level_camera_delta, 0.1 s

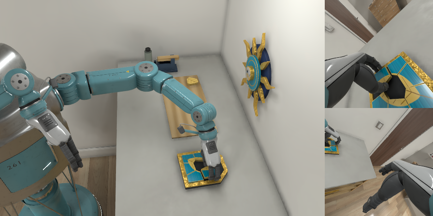R -277 647 490, 0 100 0, 71 0 -71, 96, tips 15 -12 123, 21 106 124, 4 106 125. L 153 927 612, 4 100 2, -31 0 95, 42, tips 15 -18 124, 24 -75 125, 7 -77 125. Camera 966, -1 70 71, 100 2 0

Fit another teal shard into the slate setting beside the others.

R500500500 L500503499500500500485t500495499i500502500m500504499
